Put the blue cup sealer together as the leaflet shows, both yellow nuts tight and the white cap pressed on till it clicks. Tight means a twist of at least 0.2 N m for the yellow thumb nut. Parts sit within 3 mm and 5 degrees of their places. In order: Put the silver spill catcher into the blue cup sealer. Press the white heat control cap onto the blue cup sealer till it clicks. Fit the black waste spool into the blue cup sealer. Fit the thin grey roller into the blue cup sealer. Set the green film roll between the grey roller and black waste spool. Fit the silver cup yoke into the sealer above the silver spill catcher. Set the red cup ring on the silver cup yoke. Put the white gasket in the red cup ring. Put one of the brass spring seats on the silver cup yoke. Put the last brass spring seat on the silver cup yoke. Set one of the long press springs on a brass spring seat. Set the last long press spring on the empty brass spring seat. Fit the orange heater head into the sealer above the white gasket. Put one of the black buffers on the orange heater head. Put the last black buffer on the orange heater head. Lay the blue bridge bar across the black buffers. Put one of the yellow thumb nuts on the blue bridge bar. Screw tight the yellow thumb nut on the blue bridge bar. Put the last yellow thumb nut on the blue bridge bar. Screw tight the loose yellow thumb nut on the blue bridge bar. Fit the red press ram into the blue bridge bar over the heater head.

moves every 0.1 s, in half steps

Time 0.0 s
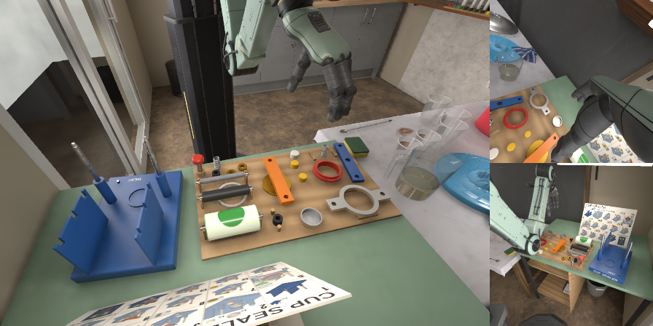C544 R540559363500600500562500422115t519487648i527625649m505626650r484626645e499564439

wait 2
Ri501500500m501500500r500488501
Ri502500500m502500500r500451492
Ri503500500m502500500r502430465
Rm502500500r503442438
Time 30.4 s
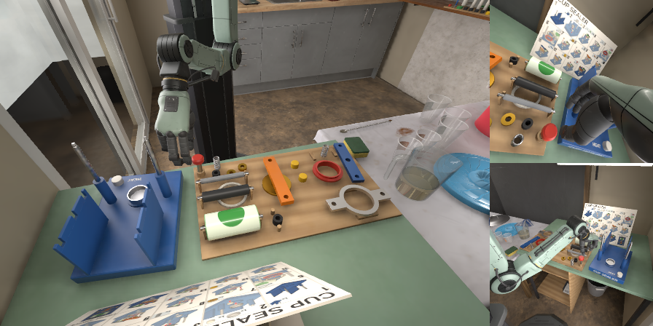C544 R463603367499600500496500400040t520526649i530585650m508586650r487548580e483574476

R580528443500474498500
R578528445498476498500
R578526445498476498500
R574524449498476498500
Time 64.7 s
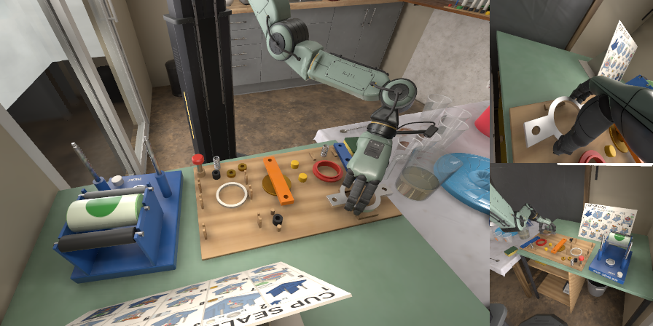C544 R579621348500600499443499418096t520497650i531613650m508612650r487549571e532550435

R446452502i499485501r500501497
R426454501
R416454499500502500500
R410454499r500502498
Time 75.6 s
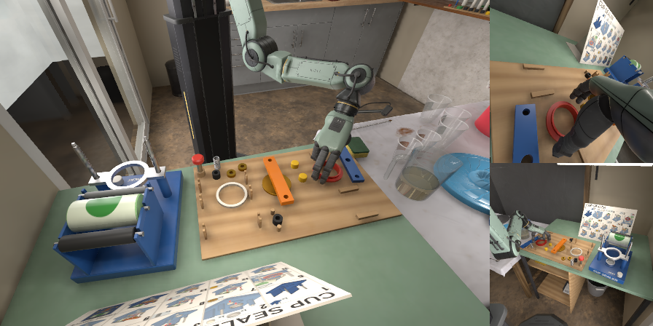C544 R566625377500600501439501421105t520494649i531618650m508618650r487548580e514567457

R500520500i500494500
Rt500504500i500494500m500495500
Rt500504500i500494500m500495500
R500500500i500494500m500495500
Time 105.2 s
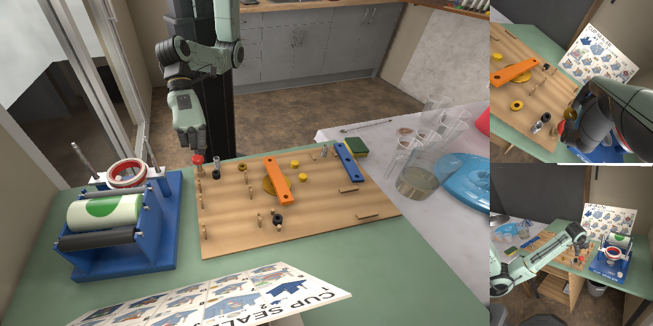C544 R466603376501600497524496403011t523534629i523576631m508554576r486551567e485574481

R412444495502524502500
R412442487502524500500
R413442479502524500500
R415440469502524502500
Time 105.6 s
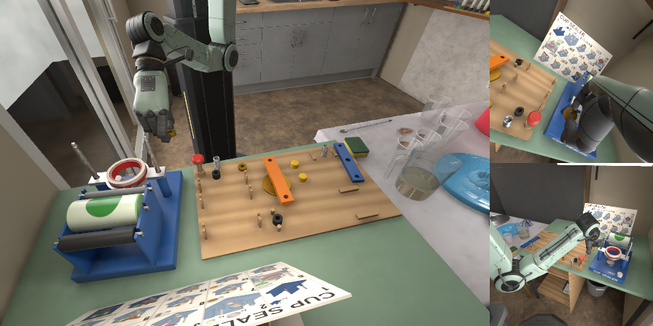C544 R447591373501600497506497400011t523534629i523576631m508554576r486551567e479573470

R419442461500524502500
R424442453500524502500
R426444449500524502500
R426452443500524502500
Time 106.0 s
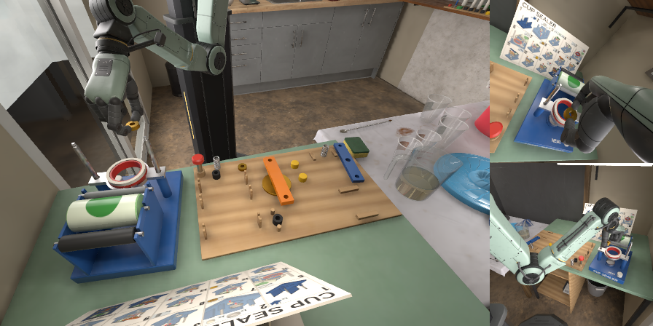C544 R429578363500600497488497401011t523534629i523576631m508554576r486551567e468569455

R424466441500526502500
R422480441500524502500
R424494443500520502500
R438504454498516502500
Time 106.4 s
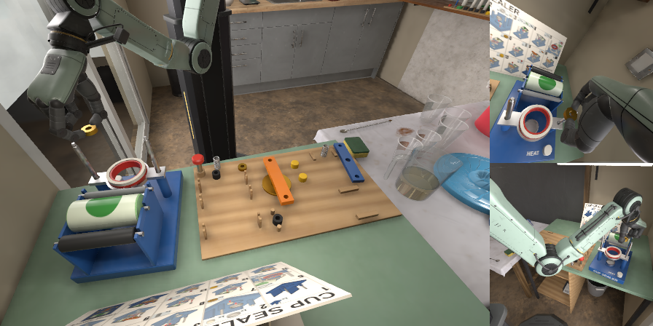C544 R414573352500600498472498404011t523534629i523576631m508554576r486551567e458562441

R457510468498512502500
R479506485
R494502496498502502500
hold
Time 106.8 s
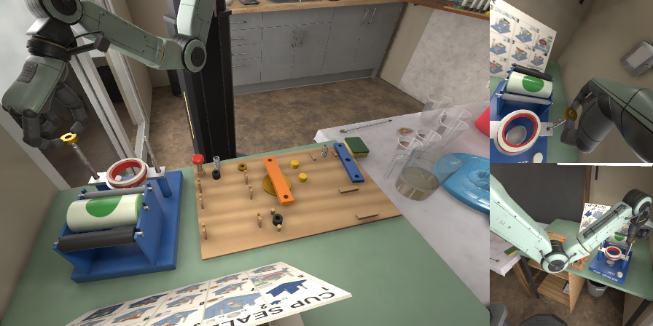C544 R406574346499600498465498406011t523534629i523576631m508554576r486551567e455560438

hold
hold
hold
hold
R500506500
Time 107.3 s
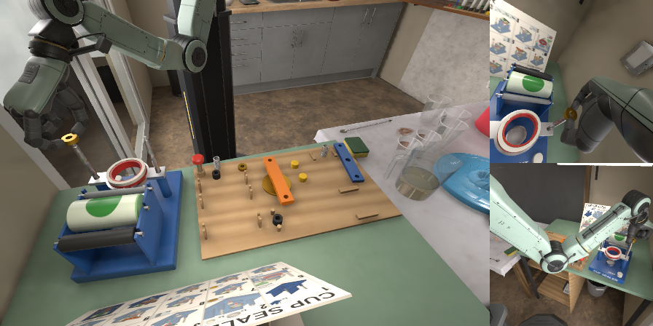C544 R406575346499600497465497406011t523534629i523576631m508554576r486551567e456561439

R500514500
R500520500
R500520500
R502520500
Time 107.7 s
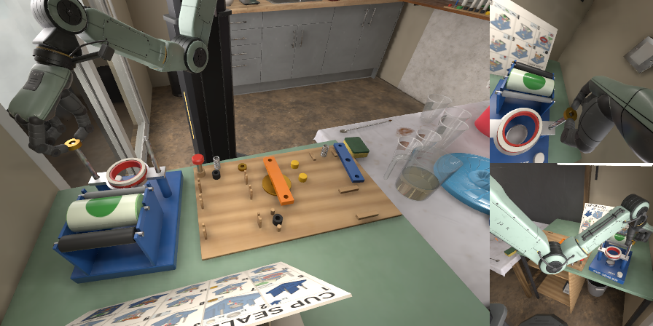C544 R406578346499600497465497406011t523534629i523576631m508554576r486551567e456561440

R502522502
R502534500
R500546500500500498500
R498546500494500488500
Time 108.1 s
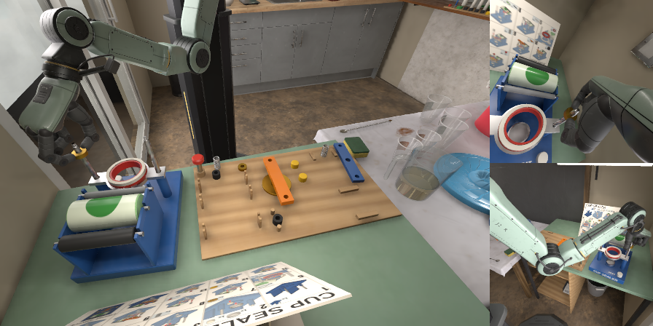C544 R406586346500600498465498406011t522534629i523576631m508554576r486551567e458563442

R498542502491500478500
R498542502489500472500
R498544502489500472500
R500544502493500482500
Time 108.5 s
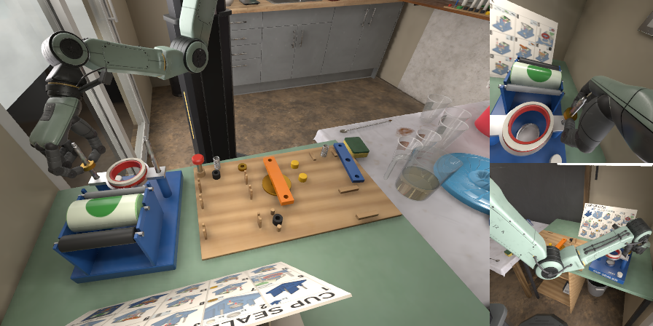C544 R407596345519598490465498406011t522534629i523576631m508554576r486551567e455563445

R500542500496500494500
R502534500
R502522500
R500510500
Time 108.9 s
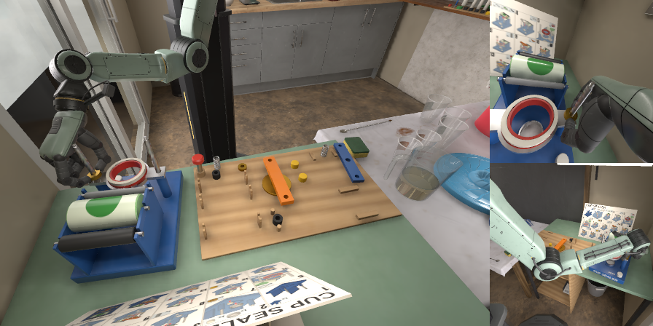C544 R407603345522597489465497406012t522534629i523576631m508554576r486551567e455564446

hold
hold
R502500500t500505498i501493497
R500502500t500502499i500498499
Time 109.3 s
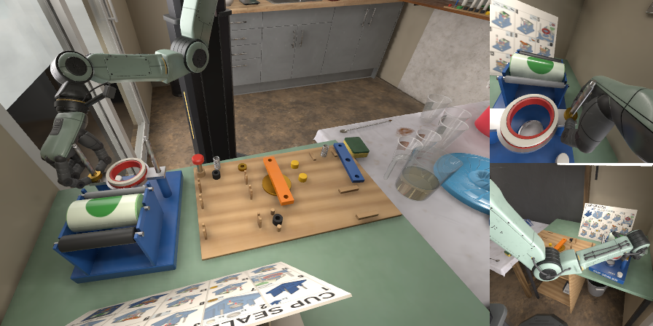C544 R407604345522597489465497406012t522534629i523576631m508554576r486551567e456564446

Rt500499500i500501500
hold
Rt500498500
Ri500500499
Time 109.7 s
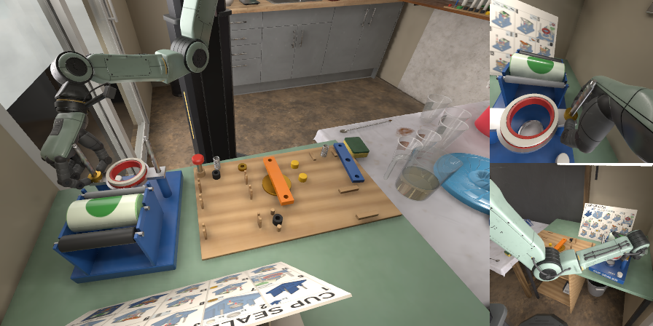C544 R407604345522597489465497406014t522533629i523578631m508554576r486551567e455564446

Rt500496501i500503500
Rt500493502i499507500m500499504r500499503
Rt500493502i499506500m500499508r500497507
Rt500494500m500498509r500498509
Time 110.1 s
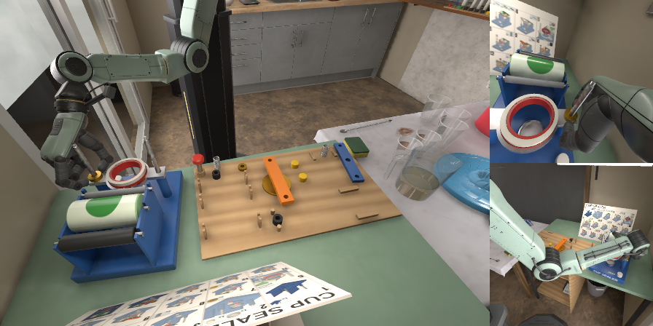C544 R407604345522597489465497406022t522527630i522584631m508553580r486550571e455564446

R502496500t500500499i500500499m500500507
R500474500t500503499m500500505r500500505
R500454500500500502500
R500444500506500512500m500500502r500500502
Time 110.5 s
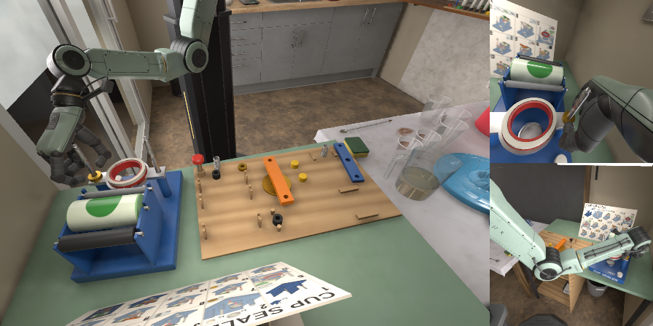C544 R407599345521597489465497406021t522528629i523584630m508552588r486549578e455563446

R502444500511500524500r500500501
R504442498511500530500
R504440498511500528500
R504426500507500516500
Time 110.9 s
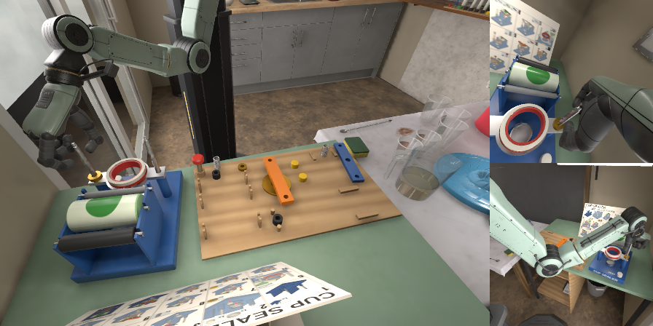C544 R406586346501600496465497406020t522529629i523584630m508552589r486549579e458563442

R506418502t500498500i500502501
R516436513502504500500
R533466523502506500500
R555502534502510500500
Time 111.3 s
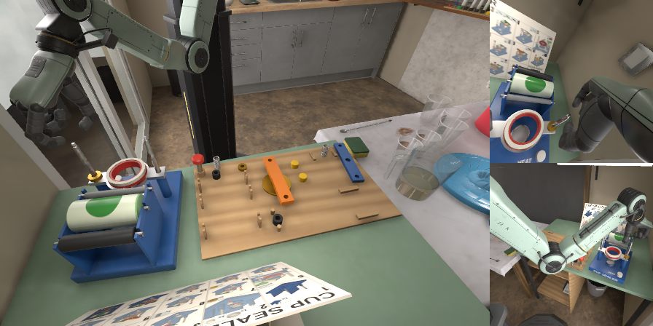C544 R410572348498600497463497407023t522527629i523586631m508552589r486549579e458562440

R570530545500514498500
R576542551500516498500
R578544553502516500500
R578544551502514500500
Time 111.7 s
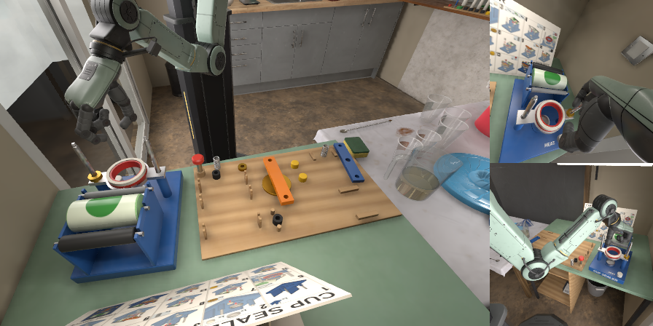C544 R426580359498600497452497412023t522527629i523586631m508552589r486549579e471570454

R578546549500514498500
R580546547500516498500
R580546545502516500500
R583548541502514500500
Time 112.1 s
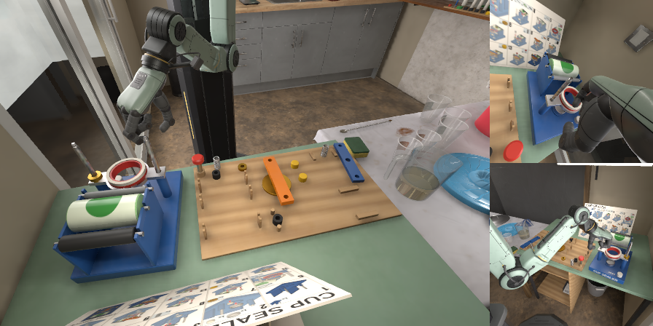C544 R444590370498600498442497419023t522527629i523586631m508552589r486549579e482574471

R583550535500514498500
R583550529500516498500
R585552527502516498500
R585552521502514498500
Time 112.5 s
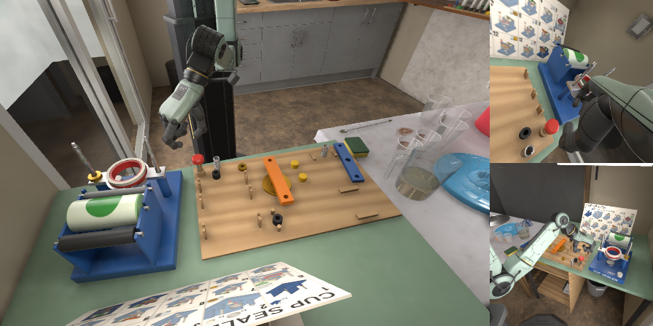C544 R463601377498600498432497427023t522527629i523586631m508552589r486549579e485574484

R585554519500514498500
R587554517500516498500
R585554515500516498500
R585554515502514498500
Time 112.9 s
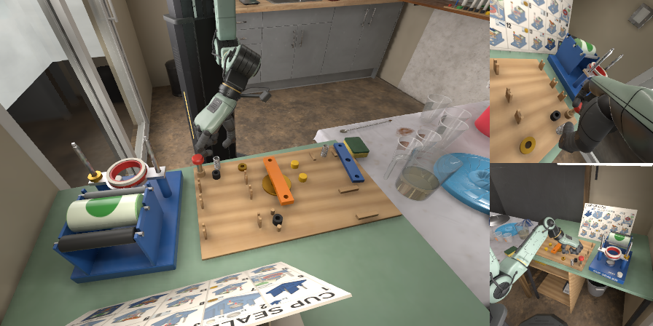C544 R482613381497600498424496435023t522527629i523586631m508552589r486549579e483574487

R581550515502512498500
R564540510500510498500
R544528508500508498500
R524514505
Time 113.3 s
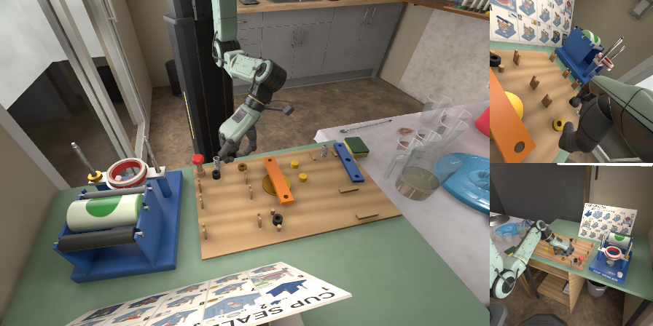C544 R495622383497600498419496441023t522527629i523586631m508552589r486549579e483574483

hold
R500500500502500498500
hold
hold
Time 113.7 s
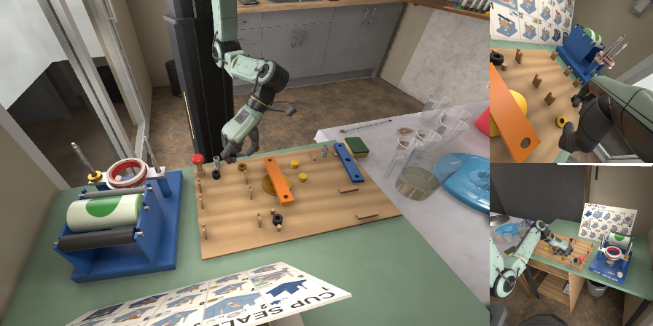C544 R497623384498600498418497442023t522527629i523586631m508552589r486549579e484574483

R500518500
R498536502
R498540502
R500536500
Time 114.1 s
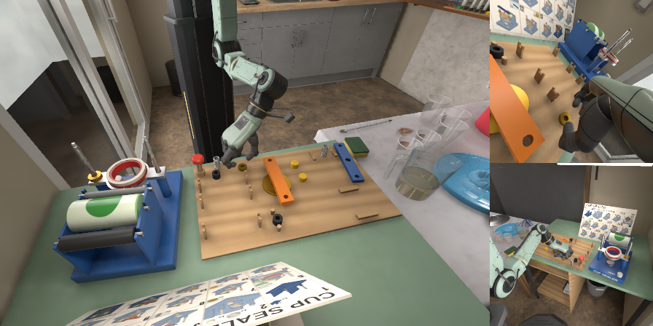C544 R497629384498600499418497442023t522527629i523586631m508552589r486549579e483574483

R502530500
R500522502
R500510500
hold
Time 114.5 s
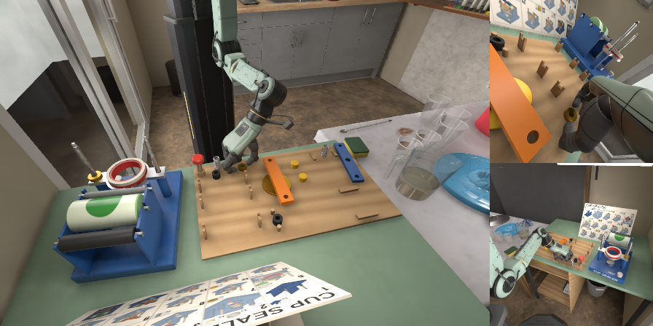C544 R497634384498600499418497442023t522527629i523586631m508552589r486549579e483574483

R500500500
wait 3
R500502500t500502500i500498500
Rt500505500i500495500
Ri500495500
R500502500i501495500
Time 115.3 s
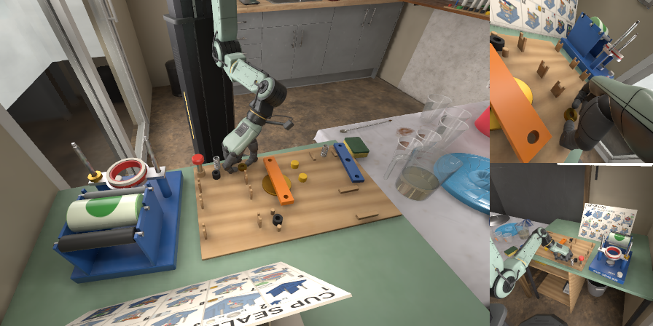C544 R497634384498600498418497442017t522531629i523581631m508552589r486549579e483574483

R500504500t500502500i501495500
Ri501495500
Rt500502500i500495500
R500502500t500503500i499500500
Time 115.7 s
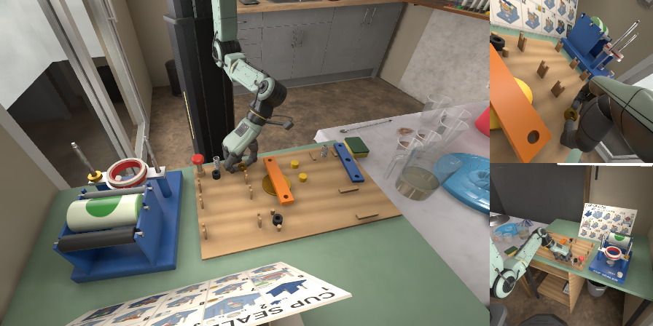C544 R497634384498600498418497442013t522532629i524577631m508552589r486549579e483574483

Rt500501499i500499499
Rt501504498i501496498m500500497r500500498
Rt501506497i502492497m500500496r500500496
R500502500
R500502500t500507498i501491497m500500496r500500497
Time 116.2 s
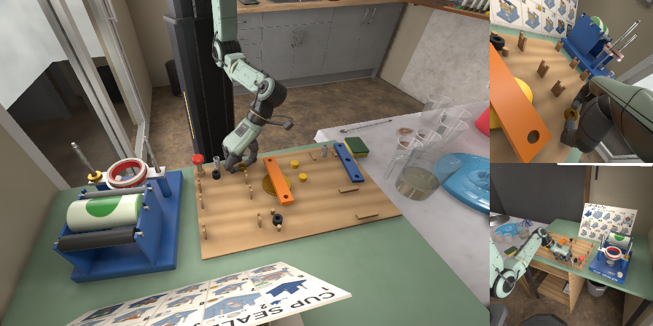C544 R497634384498600499418497442011t523534628i524576630m508552586r486549576e483574483

R500504500m500500496r500500497
Rm500500496r500500497
Rm500500496r500501497
Rm500500496r500501497
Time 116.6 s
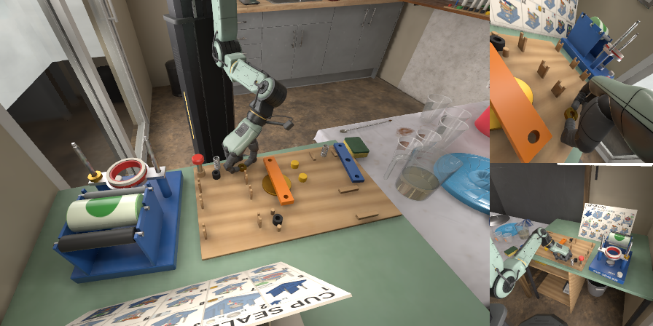C544 R497634384498600498418497442011t522535628i524576630m508552581r486549572e483574483

hold
Rm500501497r500501497
hold
hold
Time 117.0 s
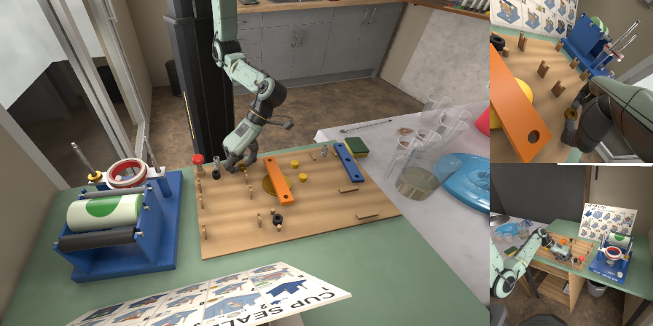C544 R497634384498600498418497442011t522535628i524576630m508553577r486550569e483574483

R498492500m500501499r500501499
R494478498
R488466492500496500500
R480458487500492500500
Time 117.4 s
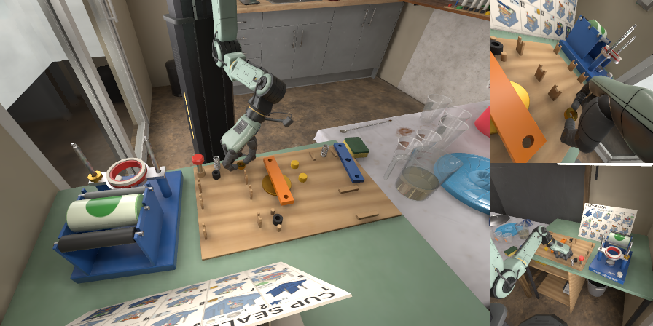C544 R496631384498600499419497442011t522535629i523576631m508554576r486551568e483574484

R467442481500488500500
R455428472500484500500
R447418466500482500500
R445414466500482500500
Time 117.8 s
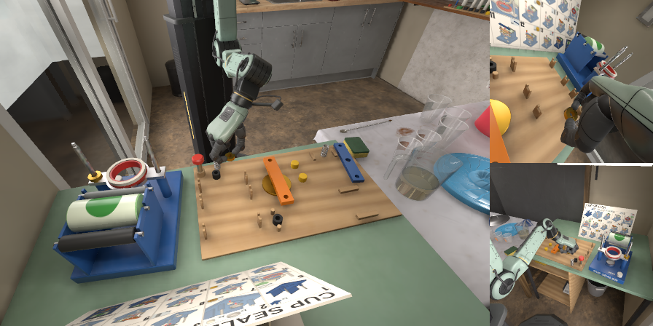C544 R488617379499600499425498433011t522535629i523576631m508554576r486551568e484574484

R447416468498482500500
R447416468498482502500
R447414466500482502500
R447414466500482502500
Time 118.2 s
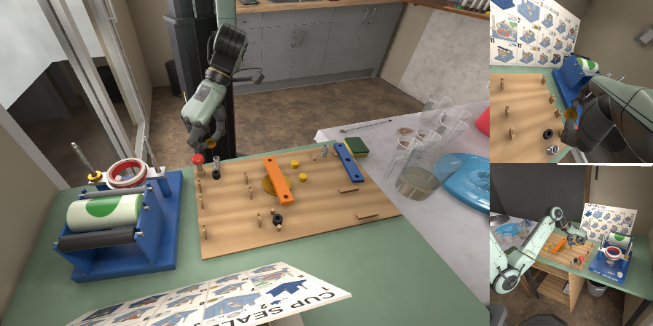C544 R476598371499600498436498423011t522535629i523576631m508554576r486551568e485574476

R447416466500482502500
R445416466500480500500
R441422464500478500500
R435436462500476502500
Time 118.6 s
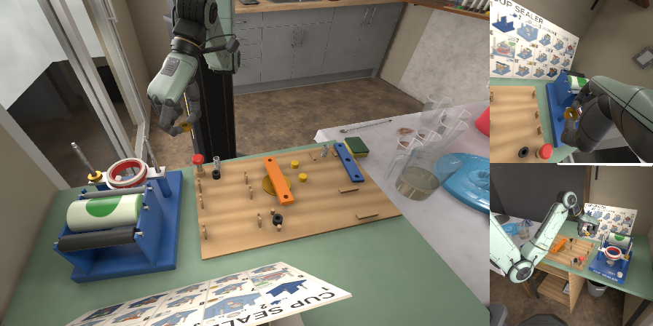C544 R462577362499600498450498413011t522535629i523576631m508554576r486551568e482572461

R426462455500478502500
R422486451500484500500
R435504460498488500500
R455514472498492500500
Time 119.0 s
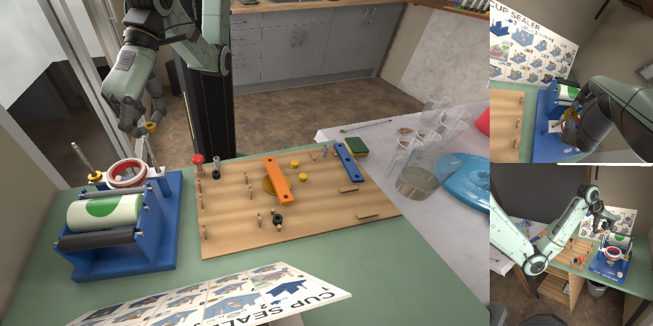C544 R447573353500600498463498407011t522535629i523576631m508554576r486551568e474569449

R478510487498496500500
hold
R502502502
hold
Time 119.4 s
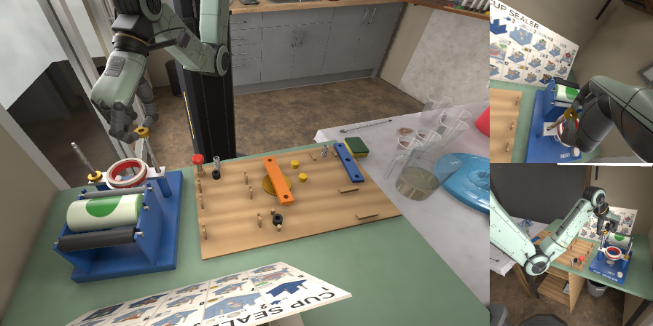C544 R444574351500600497465497406011t522535629i523576631m508554576r486551568e473568448

hold
hold
hold
R502508500
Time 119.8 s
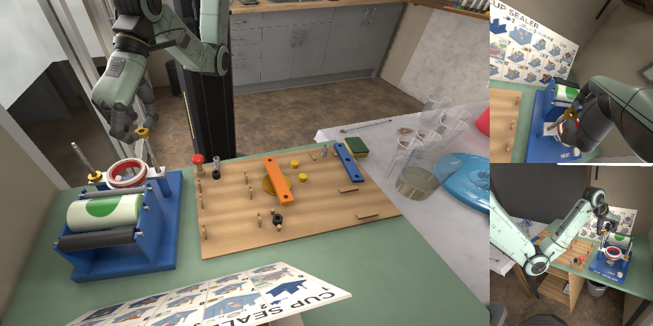C544 R444575351500600497465497406011t522535629i523576631m508554576r486551568e473568448

R502516500
R502520500
R500518500
R500518500
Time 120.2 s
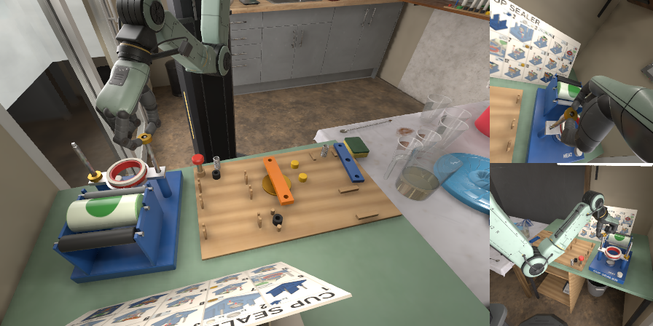C544 R444579351500600497465497406011t522534629i523576631m508554576r486551568e474569450

R500522502
R500536500
R500546500
R500546500494500488500
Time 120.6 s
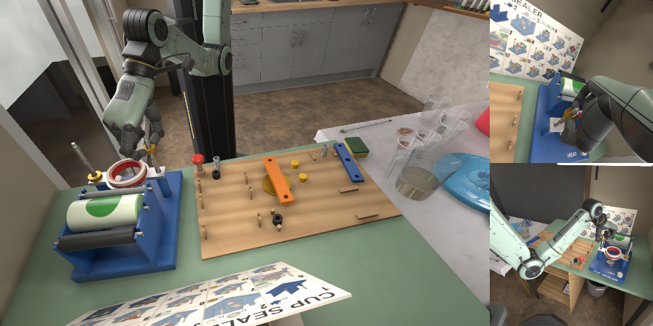C544 R444587351501600497465498406011t522534629i523576631m508554576r486551568e475570454

R498544502491498476500
R496542502489498472500
R498542502489500474500
R498544500493500482500
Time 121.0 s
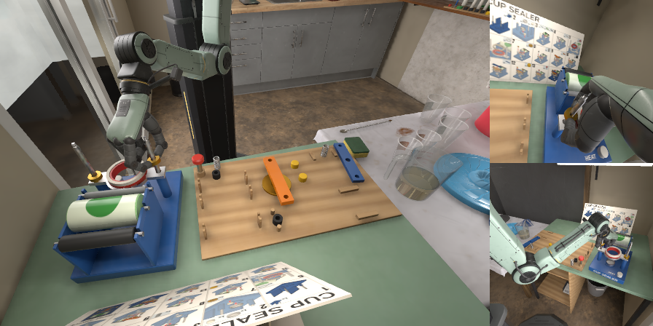C544 R445596351519598491465498406011t522534629i523576631m508554576r486551568e474571459

R500544500496500492500
R500536500
R500524500
R500512500
